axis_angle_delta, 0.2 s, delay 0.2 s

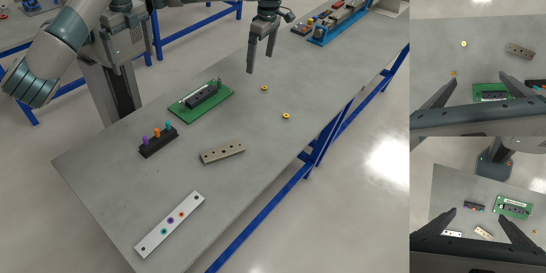R 393 -184 350, 1 0 -100, 0 100 0, 128. L 649 186 260, 1 0 -100, 0 -100 0, 128. Base. Camera 1042 -630 843, -41 51 -75, 78 63 0

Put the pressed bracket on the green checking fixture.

right position: 1.0 0.0 -0.4; rotation: -0.03 1.00 0.01 0.7
left position: 0.9 0.0 -0.6; rotation: 0.04 1.00 0.00 0.6
base: 0.3 0.0 0.0
